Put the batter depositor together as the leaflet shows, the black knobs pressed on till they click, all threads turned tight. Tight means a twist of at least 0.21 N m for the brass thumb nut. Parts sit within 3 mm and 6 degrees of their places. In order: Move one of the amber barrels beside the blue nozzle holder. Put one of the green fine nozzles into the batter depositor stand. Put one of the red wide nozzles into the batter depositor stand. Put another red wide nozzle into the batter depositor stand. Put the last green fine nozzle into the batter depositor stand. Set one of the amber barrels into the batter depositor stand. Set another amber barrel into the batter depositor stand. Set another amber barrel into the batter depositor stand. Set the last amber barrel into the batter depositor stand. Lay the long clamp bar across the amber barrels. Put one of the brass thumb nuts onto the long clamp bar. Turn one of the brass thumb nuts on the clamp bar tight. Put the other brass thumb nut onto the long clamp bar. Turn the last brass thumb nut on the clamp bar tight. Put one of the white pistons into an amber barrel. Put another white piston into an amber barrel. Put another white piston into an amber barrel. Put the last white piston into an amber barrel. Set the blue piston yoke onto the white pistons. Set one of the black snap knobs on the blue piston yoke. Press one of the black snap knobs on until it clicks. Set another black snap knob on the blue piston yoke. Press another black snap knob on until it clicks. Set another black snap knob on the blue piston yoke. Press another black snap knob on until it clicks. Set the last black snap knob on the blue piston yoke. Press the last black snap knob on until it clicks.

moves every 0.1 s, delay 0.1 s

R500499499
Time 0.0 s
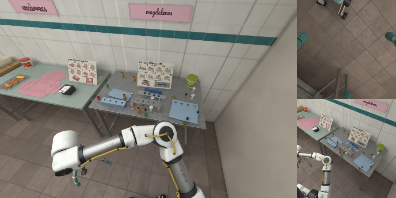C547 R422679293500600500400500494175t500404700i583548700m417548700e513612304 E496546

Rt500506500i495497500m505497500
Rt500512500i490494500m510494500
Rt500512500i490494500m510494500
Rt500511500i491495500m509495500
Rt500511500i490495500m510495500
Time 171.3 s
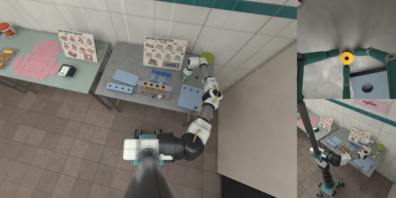C569 R590769406500600500549500413033t500477700i520511700m480511700e601677319 E500569

Rt500506498i493496498m507496498
Rt500512496i485491495m514492495
Rt500512496i484491494m514492494
Rt500510497i486492495m513492495
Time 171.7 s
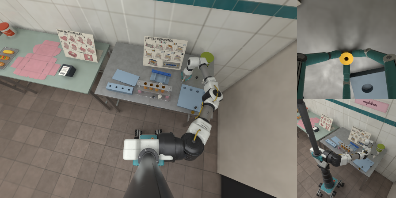C569 R590769406500600500549500413024t500482699i516510699m485509699e601677319 E500569

hold
Rt500510497i487491495
Ri486491495
hold
hold
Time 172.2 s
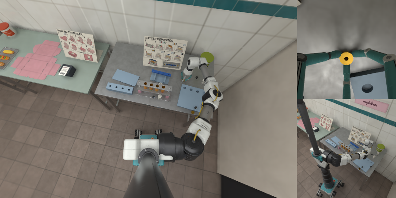C569 R590769406500600500549500413024t500482699i516509699m485509699e601677319 E500569

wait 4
R498491499
R497484498
R487475496501497500500
R474470492501493500500
R459467488500488500500t500511497i485490494m513491495
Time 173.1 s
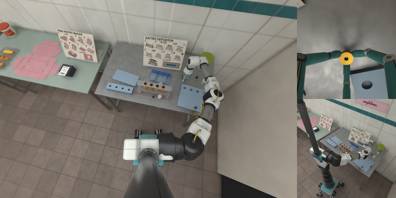C569 R589766406500600500549500413024t500482699i516509699m485509699e603676319 E500569

R447465486500484499500t500513496i483489493m515489494
R439466484500483500500t500514495i481488492m517488493
R436465484500482500500t500515495m518488493
R436465483499482500500t500516495i481487492
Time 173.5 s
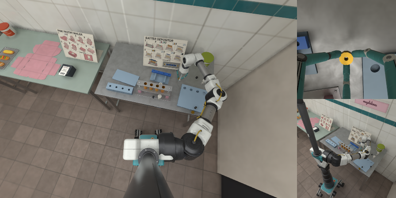C569 R574755403500600501562500422023t500482699i516509699m485509699e604672318 E500569

R436466483499481500500t500517495i479486491m520487492
R436466483499481500500m520487491
R436466483499482500500
R436466483500482500500t500516495m519487492
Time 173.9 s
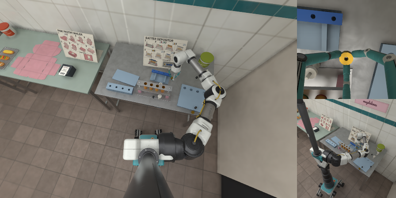C569 R554745398500600501577500436023t500482699i515509699m485509699e601669322 E500569

R436466484500482500500
R436467483500481500500
R435467483500481500500
R435470483499481500500
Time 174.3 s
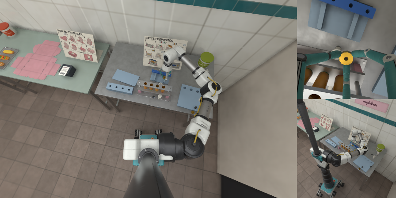C569 R533734393500600501589500453023t500482699i516509699m485509699e594665327 E500569

R434472483499481500500
R432478483499481500500
R431482482500480500500
R430486481500480500500
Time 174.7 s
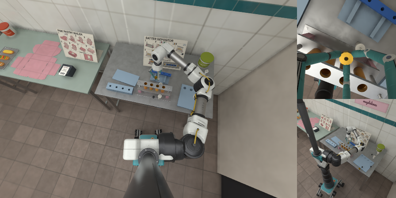C569 R512725388500600500596500474023t500482699i516509699m485509699e582661333 E500569

R430488482500480500500
R433492483501481500500
R439496484501483500500i480486491
R453501487502487500500
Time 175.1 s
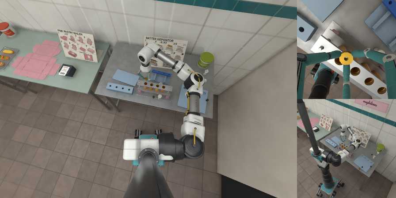C569 R490721383501600500600499496023t500482699i516509699m485509699e566659338 E500569

R467503490502491500500
R482502494
R492501497501497500500
hold
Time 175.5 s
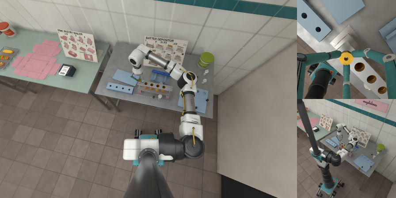C569 R479722380501600502600499508023t500482699i516509699m485509699e558659340 E500569

hold
Rt500517495i479485491m519486492
hold
hold
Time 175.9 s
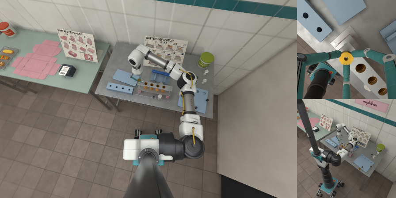C569 R478722379501600503600499510023t500482699i516509699m485508699e558659340 E500569

hold
R499500498t500516495i481486492m518487493
hold
hold
R499499499t500515495i482487492m516488493
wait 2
